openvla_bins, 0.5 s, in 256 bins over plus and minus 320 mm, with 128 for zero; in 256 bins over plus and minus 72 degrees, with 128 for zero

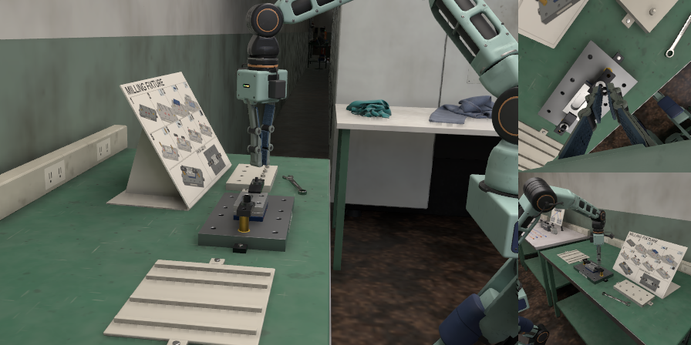R 2 -35 1196, -3 97 25, 66 -17 73, 12. Base. Camera 387, 3 -97 -25

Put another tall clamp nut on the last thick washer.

128 133 125 128 128 128 1 128 128 128
